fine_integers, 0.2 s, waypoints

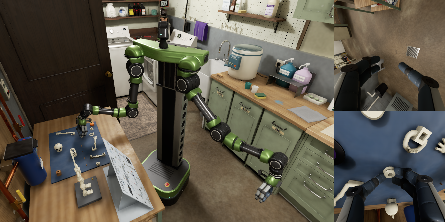R 467 -507 27, 39 13 -91, 1 99 15, 14, tips 0 -16 144, 12 18 146, -12 12 145. L 329 834 102, 60 -17 -78, -65 46 -60, 40, tips 0 29 146, 12 -28 147, -12 -28 147. Base. Camera 1124 692 1069, -71 -43 -55, -52 85 2
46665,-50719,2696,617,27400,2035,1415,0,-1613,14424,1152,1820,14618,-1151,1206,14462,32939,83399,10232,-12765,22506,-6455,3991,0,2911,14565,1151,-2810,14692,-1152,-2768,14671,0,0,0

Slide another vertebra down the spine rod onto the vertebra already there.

46697,-50548,2887,624,27406,2073,21,0,-835,14129,1152,820,14318,-1151,1058,14426,32943,83427,10215,-12765,22503,-6458,4003,0,2841,14591,1151,-2847,14684,-1152,-2744,14699,-1,-1,0
